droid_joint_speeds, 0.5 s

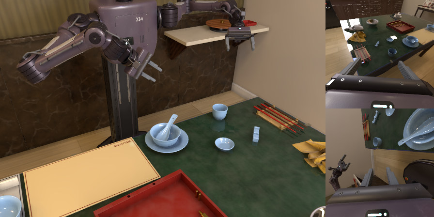R joints 62 52 -44 122 -71 17 -23, 409 -27 245, 1 77 -64, 6 -64 -77, 37. L joints 91 134 -85 117 -45 42 -120, 350 481 250, 74 -45 -50, -54 -84 -4, 110. Torso joints 631. Base. Camera 1294 -482 695, -74 41 -53, 48 87 0

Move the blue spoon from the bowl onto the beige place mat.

[0.42, -0.12, -0.51, 0.03, 0.01, -0.47, 0.79, 0.66, 0.00, 0.00, 0.01, 0.00, 0.00, 0.00, 0.00, 0.00, -0.002, 0.000, 0.000, 0.000]
